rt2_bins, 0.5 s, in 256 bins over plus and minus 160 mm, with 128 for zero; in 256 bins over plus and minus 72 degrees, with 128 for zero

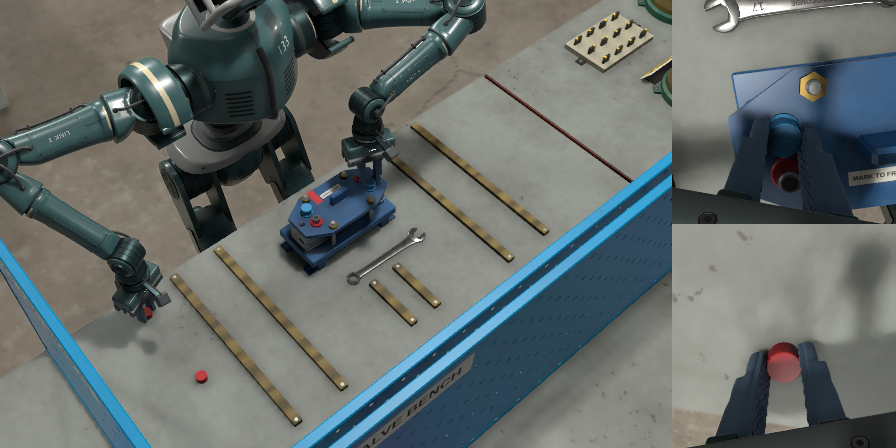R 218 -419 831, 0 0 -100, 42 -91 0, 23. L 327 129 954, 15 -6 -99, -35 -94 0, 22. Base. Camera 1199 -696 2364, -47 39 -80, 64 77 0

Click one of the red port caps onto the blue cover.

0 128 128 128 128 128 128 255 128 127 131 128 128 128 168 128 128 128
